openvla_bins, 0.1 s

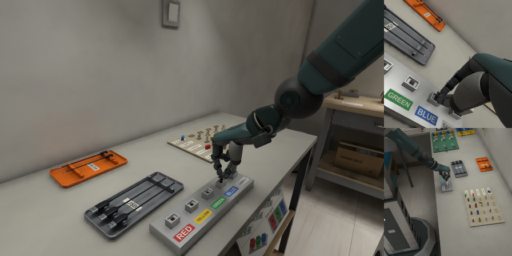R 73 104 511, -9 92 37, -69 -33 64, 0, tips 15 39 124, 16 55 125, 7 44 67. Base. Camera 328, 5 -94 -35

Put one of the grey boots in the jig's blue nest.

128 129 128 128 128 128 0 128 127 128 128 128 128 128 128 127 128 128 128
